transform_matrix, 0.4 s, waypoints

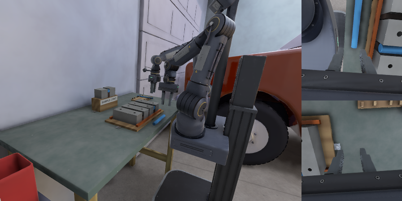R 399 -93 936, 4 0 -100, 4 -100 0, 34. L 230 71 915, 0 13 -99, 100 -1 0, 34. Base. Camera -52 894 1167, 41 -87 -27, -89 -44 7
right matrix: 0.999 0.042 0.035 0.399 0.042 -0.999 0.005 -0.093 0.035 -0.003 -0.999 0.936; gripper: 0.034
left matrix: 0.006 1.000 -0.003 0.230 0.992 -0.005 0.125 0.071 0.125 -0.004 -0.992 0.915; gripper: 0.034
base: 0.000 0.000 0.000

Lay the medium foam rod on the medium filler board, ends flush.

right matrix: 0.996 0.067 0.051 0.442 0.067 -0.998 0.000 -0.181 0.051 0.003 -0.999 0.932
left matrix: 0.006 1.000 0.004 0.239 0.992 -0.006 0.123 0.070 0.123 0.004 -0.992 0.901
